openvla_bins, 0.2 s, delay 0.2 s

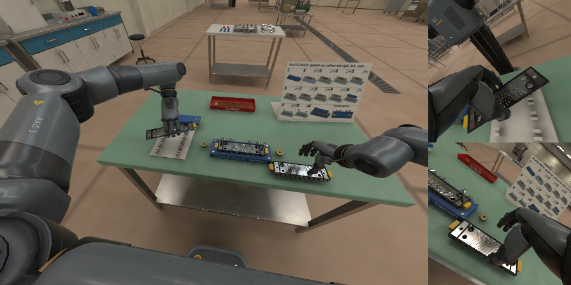R 352 74 538, -7 63 77, 13 -76 63, 68, tips 17 5 123, 27 89 125, 6 89 124, -16 89 121. L -197 -60 641, -8 68 73, -25 -72 65, 53, tips 17 -11 123, 27 -81 125, 6 -81 125, -16 -80 121. Base. Camera 542, 0 -66 -75

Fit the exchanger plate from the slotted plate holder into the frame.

128 128 128 128 128 128 180 128 128 128 128 128 128 128 128 128 128 128 128 131 126 125 128 96 93 101 128 128 128 128 128 128 128 128 128 128 128 128 128 128 128
